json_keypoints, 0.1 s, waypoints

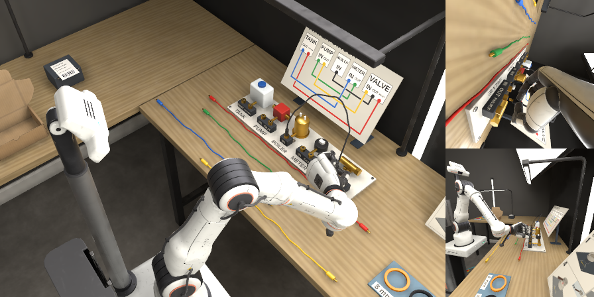R 708 47 86, 90 22 -37, -23 97 2, 0, tips 25 51 155, 28 77 157, 9 64 89, -15 61 80, -31 60 72. Base. Camera -172 -608 1373, 36 55 -75, 81 -58 -3
{"arm": {"points": [599.7, 20.5, 130.0, 710.5, 37.3, 85.7, 705.8, 56.7, 86.1], "thumb": [24.6, 50.6, 154.7], "index": [28.5, 76.6, 157.2], "middle": [9.1, 64.0, 89.4], "ring": [-14.7, 60.8, 79.6], "little": [-31.5, 59.5, 72.1]}, "base": [0.0, 0.0, 0.000]}

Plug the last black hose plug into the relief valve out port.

{"arm": {"points": [595.7, 21.1, 117.7, 710.3, 39.0, 85.4, 705.6, 58.6, 85.9], "thumb": [26.6, 61.6, 149.7], "index": [28.5, 64.6, 149.2], "middle": [9.1, 63.8, 89.4], "ring": [-14.6, 60.9, 79.4], "little": [-30.9, 59.1, 72.6]}, "base": [0.0, -0.4, 0.000]}
